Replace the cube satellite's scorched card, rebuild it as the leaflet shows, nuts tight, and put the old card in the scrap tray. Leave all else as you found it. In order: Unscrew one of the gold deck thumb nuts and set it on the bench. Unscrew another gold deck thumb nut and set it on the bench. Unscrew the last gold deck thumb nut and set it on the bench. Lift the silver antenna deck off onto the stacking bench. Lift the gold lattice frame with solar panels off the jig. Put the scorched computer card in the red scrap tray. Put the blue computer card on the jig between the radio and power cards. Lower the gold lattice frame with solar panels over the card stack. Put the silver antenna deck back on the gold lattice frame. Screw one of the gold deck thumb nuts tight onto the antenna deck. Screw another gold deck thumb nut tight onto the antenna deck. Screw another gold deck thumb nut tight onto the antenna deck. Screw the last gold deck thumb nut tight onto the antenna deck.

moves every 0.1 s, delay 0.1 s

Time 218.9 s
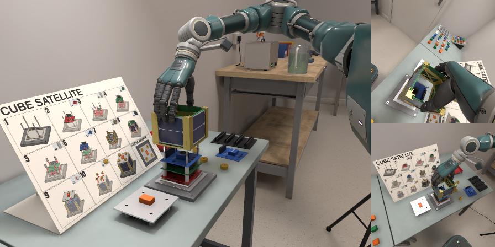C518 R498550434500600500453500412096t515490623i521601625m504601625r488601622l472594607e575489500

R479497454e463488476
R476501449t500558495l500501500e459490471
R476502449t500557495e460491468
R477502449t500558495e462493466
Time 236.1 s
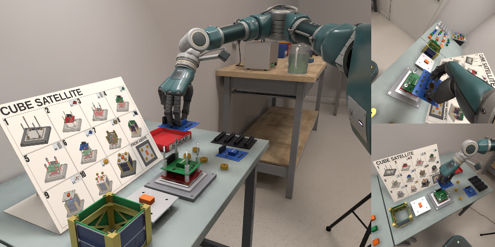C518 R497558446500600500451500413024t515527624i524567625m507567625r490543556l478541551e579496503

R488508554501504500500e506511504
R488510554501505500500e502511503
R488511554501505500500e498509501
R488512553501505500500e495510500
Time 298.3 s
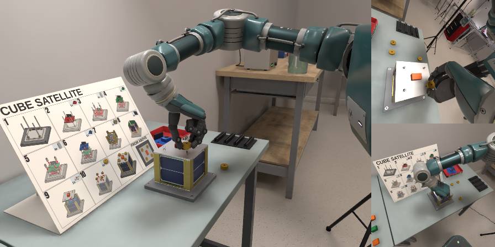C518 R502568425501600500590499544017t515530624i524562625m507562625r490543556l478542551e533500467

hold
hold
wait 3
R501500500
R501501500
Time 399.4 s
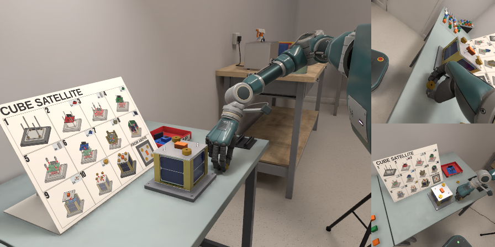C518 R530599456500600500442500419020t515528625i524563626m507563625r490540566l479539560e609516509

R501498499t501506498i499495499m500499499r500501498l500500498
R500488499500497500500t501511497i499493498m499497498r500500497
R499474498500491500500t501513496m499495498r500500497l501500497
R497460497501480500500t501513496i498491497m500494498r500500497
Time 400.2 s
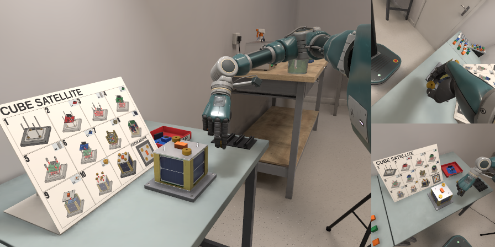C518 R527577454499600500483500401016t515530624i524562626m507560624r490540560l479540555e603512509

R463466478500453499500e418481479
R456478474501453499500r500501498l500501498e413487469
R453487472501454500500e414493459
R453494471501456500500e421496451
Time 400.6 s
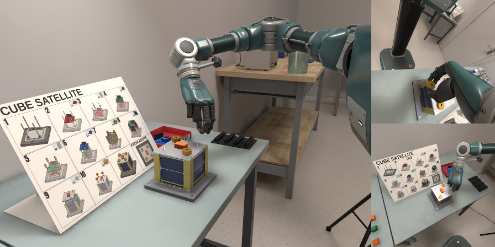C518 R511565446500600500546500411016t515530624i524562626m507560624r490541557l479541552e572504502

R454498472500458500500r499501499l500501499e428499444
R457502474501463500500
R462505477501469501500
R474509485501480501500
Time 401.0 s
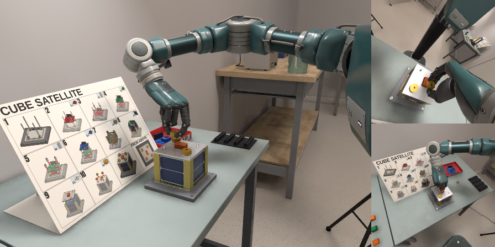C518 R492565435501600500586499449016t515530624i524562626m507560624r490542556l478542551e543504481

R487511492501489501500
R496509498
hold
hold
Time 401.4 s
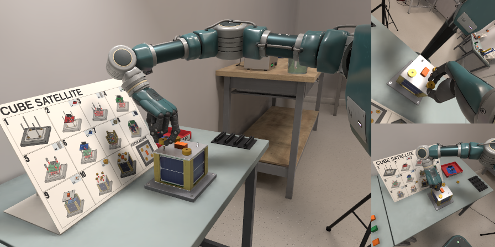C518 R487568432500600500593500463016t515530624i524562626m507560624r490542556l478542551e534507471

R501499499
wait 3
R502499499
R503500500
R503501500
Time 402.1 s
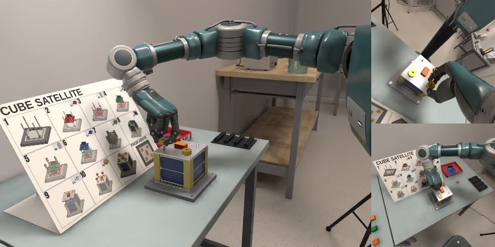C518 R487568433500600500593500462016t515530624i524562626m507560624r490542556l478542551e534507471

R502503500
R501505499
R501506499
R501505498t503514497r500501499
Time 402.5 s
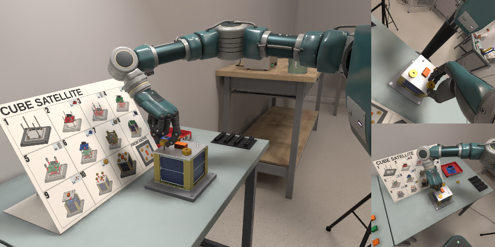C518 R487570433500600500593500462016t515530624i524562626m507560624r490542556l478542551e535507471

R501506498
hold
R501498499
hold
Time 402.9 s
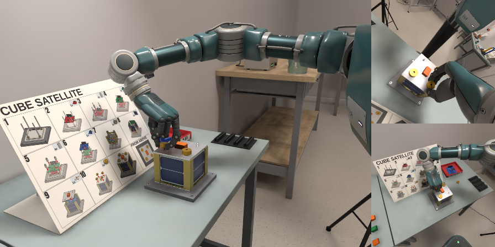C518 R487571432500600500593500462016t515530624i524561626m506560624r490543556l478542551e534509471

hold
hold
hold
hold
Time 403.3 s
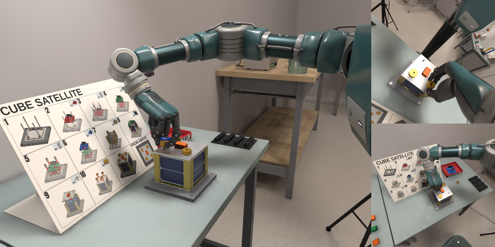C518 R487570433500600500593500462016t515530624i524562626m506560624r490543556l478542551e535508472

R501497499
R501495499
hold
hold
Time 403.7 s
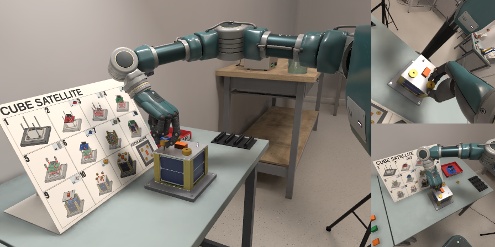C518 R487569433500600500593500462016t515530624i524562626m506560624r490543556l478542551e535508472

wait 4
R500499498
R500501498
R500503498
R501505499t502514496m499497499
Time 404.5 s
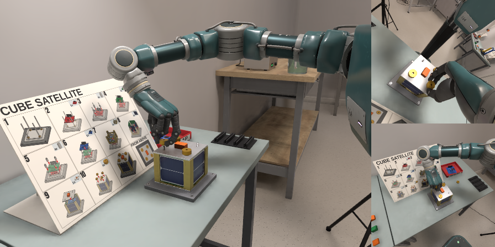C518 R487569433500600500593500462016t515530624i524562626m506560624r490543556l478542551e535508471

R501505499
R501505499
hold
hold
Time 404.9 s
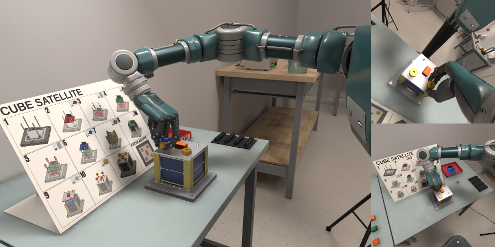C518 R487571433500600500593500462016t515530624i524562626m506560625r490543556l478542551e534509471

hold
R501500499500513500500
R501500499500528500500e511501516
R501500500499544500500
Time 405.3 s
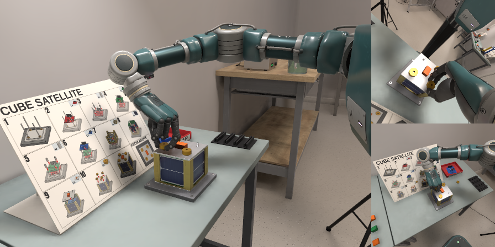C518 R487572432500600501591500457016t515530624i524562626m506560625r490543556l478542551e535509472

R501500500499553501500e531499537
R502500500499559501500
R502499500500560500500e540494538
R501500500499560500500e540490533
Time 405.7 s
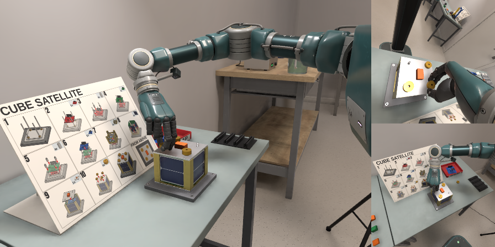C518 R487572433500600501543501410016t513530624i524562626m506561625r490543556l478542551e546509485

R501500500499559500500t506513496i498490497m501495498
R502499500499553501500e533478519
R502499500500547501500
R502499499500541501500
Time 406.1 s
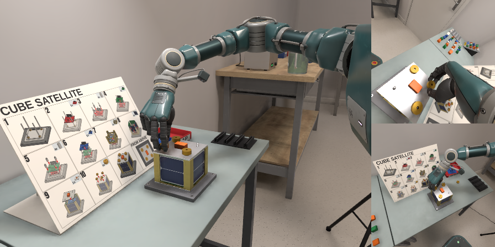C518 R487572433501600500465500406016t514531624i524562626m506562625r490543556l478542551e561503496

R502499499499535500500
R502499499499529500500e501463488
R502499499500526500500e498466486
R503499498501526500500e498480491
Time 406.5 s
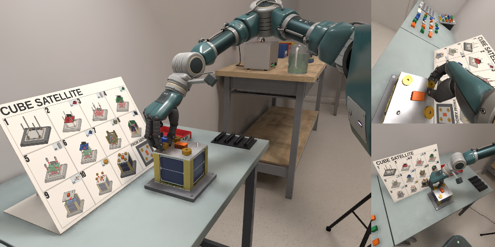C518 R487572433500600499424500435016t515531624i524562626m507561625r490543556l478542551e565489494

R504500498501528499500e499503501
R503500498501532499500e498522508
R503499498500536500500e495531508
R502499498501541501500i498488496m499494498e487532502
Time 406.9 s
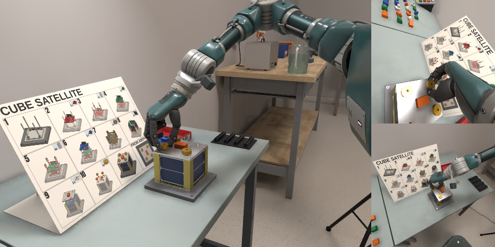C518 R487572433501600500405501469016t515531624i524563626m507562625r490543556l478542551e564488494

R502499497501549500500
R501499497501556500500
R501499497501560500500
R501499497501557500500e459501463
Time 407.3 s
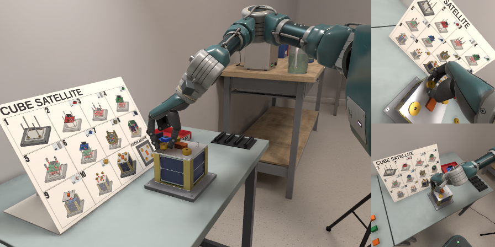C518 R487572433500600499406500534016t515531624i525563626m506561625r490543556l478542551e555496491

R501499496501549499500e466496465
R501498497501531499500t502508498i498493498m500497499e479494475
R501498497501501500500t500501500i500499500m500499500
R501498498500473500500t501499500i500501500m500501500
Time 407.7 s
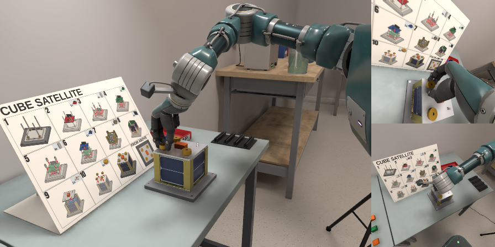C518 R487572433500600500446500584016t515530624i525562626m506561625r490543556l478542551e542495478

R501497499500454500500t501499500i500501500m500501500e530497530
R501497499500445500500t500498500i500501500m500502500
R501497499500441501500t500497500i500502500m500502500e542500534
R501499499500444501500m500502499
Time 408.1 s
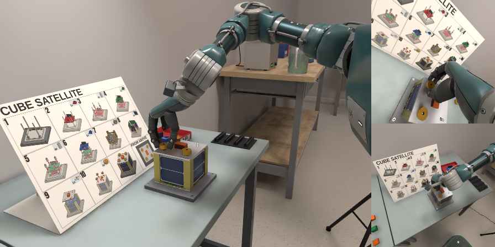C518 R487571433501600500411501546020t516529624i525564626m506564626r490543556l478542551e552494488

R501499499500451501500t500499500e530499520
R501500499500457500500t500501500e520494511
R500499499500462501500
R500499500500465501500m500499500
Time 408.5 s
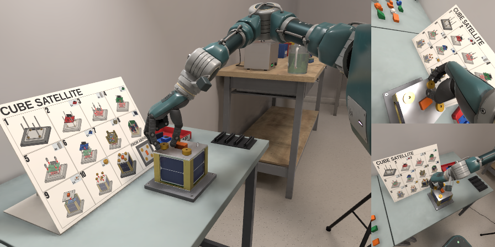C518 R488571433501600501403501477024t516527624i525566626m506566625r490543556l478542551e564493496

R500499501499468501500i500501500r500500501
R500499500500469500500i500502499m500501500l500499501e502523507
R500500499500467500500r500499502
R501501499500464500500i499501499r500499504l500500503
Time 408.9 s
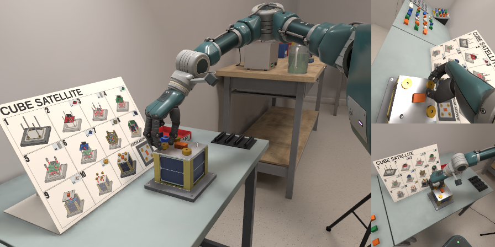C518 R487571433500600500423500436023t516528624i525567626m506566625r490542556l478542551e566496498

R501500499500461500500t499499500i499500500l501499503
R501500498501456500500i499499500r500499507l501497504e480523491
R500500498501449500500r500499505l501498503
R500500497500443500500m501500500r500499504l501499503e464514475
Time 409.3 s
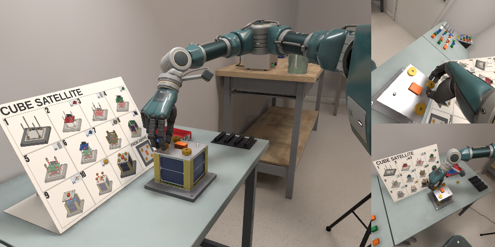C518 R487571433500600501467501406025t515527624i524568625m506567625r490541561l479539555e562507497

R501500498500441500500r500500502
R501499498501441500500l500500502e459504463
R501499498501442500500
R500499498501447500500
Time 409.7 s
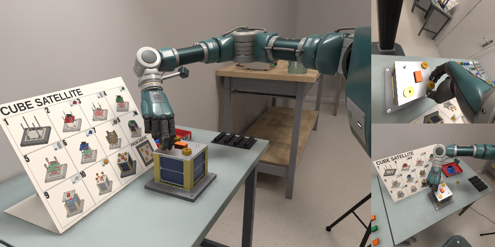C518 R487571433500600500544500410025t515527624i524567625m507567625r490540566l479538558e546512486

R501501499501454500500e473500467
R501502500502466500500t500504500i500495500m500496500
R501502500502479500500
R501502499502490500500t500499500i500495500m500495500
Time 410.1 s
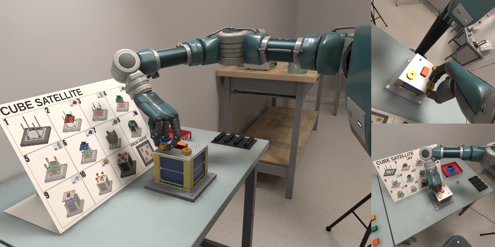C518 R487571432500600499589499455023t515527624i524566625m507566625r490540566l479538559e536512474

R501500499501496500500t500502500i500499500m499500500
Rt501508498i499498499m499499499r500500499l500501499
Rt501515496i499496498m500496498r500500497l501500497
Rt501515496i499495498m500495498l501501497
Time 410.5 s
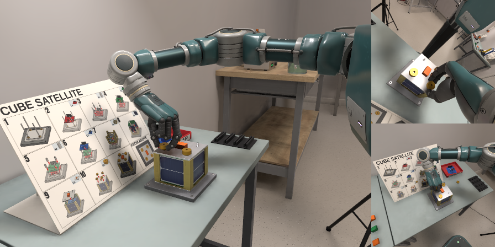C518 R487571433500600500593499463019t515528624i523562625m506563625r490540566l479539559e535512472

R501499499500503500500t501514496i499494498m500494498r500500497
R501499499500515500500r500500497l501501498
R501500499500529500500l500500498e513500517
R501500499500545501500r500500497l500500498
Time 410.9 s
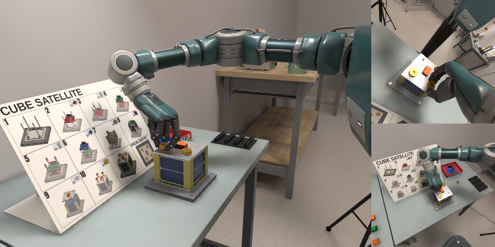C518 R487571433501600500590499456017t515530624i523562625m506562625r490540562l479540555e535512473

R501499499500554500500
R501499500500559500500r500501497l500501498e537499539
R501500500500560500500
R501500500500560501500e542489534
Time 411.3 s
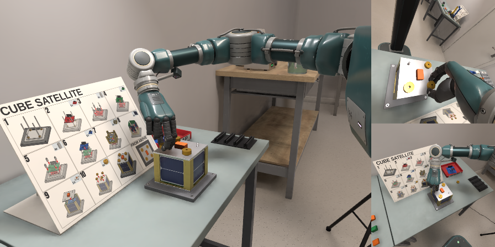C518 R487572433501600501541500409017t514530624i523562625m506563625r490541559l479540553e547512486

R501500500499558501500r500501498l500501499
R501499500499552501500e532478519
R500499500499546501500
R500500500500541500500t503512497r499501499e514469503
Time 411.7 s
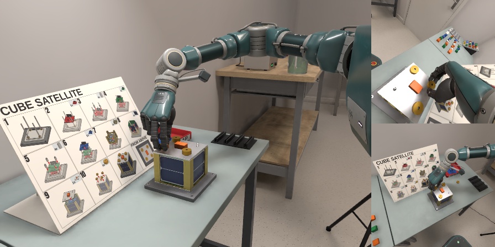C518 R487572433501600500463500407017t514531624i523562625m506563625r490542556l478541551e562506497

R501499500500536500500
R501499499500532500500
R502500499500531500500e502488498
R502500499500532500500e500505501
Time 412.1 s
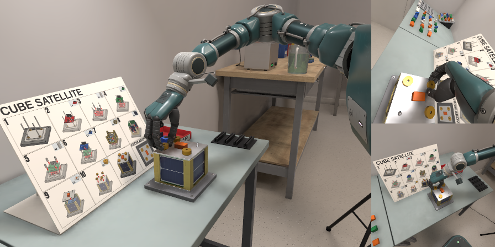C518 R487572433501600500422500437017t516531624i523563625m506563625r490543556l478542551e566494497

R501500499500536499500e496513501
R501500499501540499500
R501500499501545500500t500511497i499493498m499492497
R501500498501552500500e470500481
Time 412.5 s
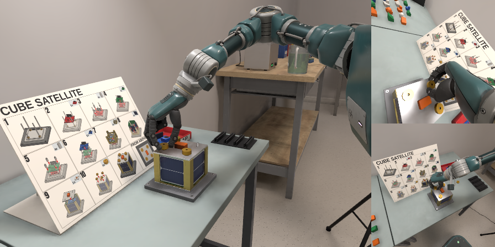C518 R487572433501600500402501481017t516531624i523563625m506563625r490543556l478542551e564496496

R500499498500558500500
R500499498500560500500e457497464
R501499498500556500500
R501499498501548499500
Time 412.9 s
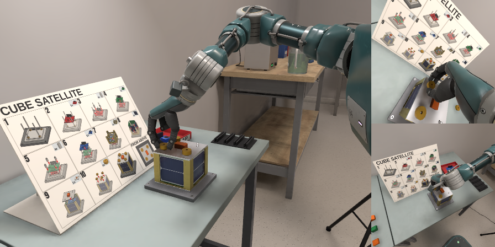C518 R487572433500600499416500554017t515531624i523562625m505563625r490543556l478542551e550496487

R501499499501528499500t500507498i500497499m500496498
R502499499501498500500t500501500i500499500m500499500e501497500
R502498500500470500500t501499500i500501500m500501500e519494519
R502498500500452500500t500498500i500502500m500501500
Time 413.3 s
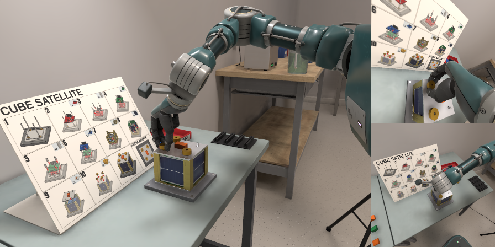C518 R487571432500600500443500582018t515530624i524563625m505563625r490543556l478542551e543497479

R501498500500444500500t500498500i500502500m500502500e539501535
R501499499500441500500
R501498499500444501500e539502528
R501498499499451501500e530497519
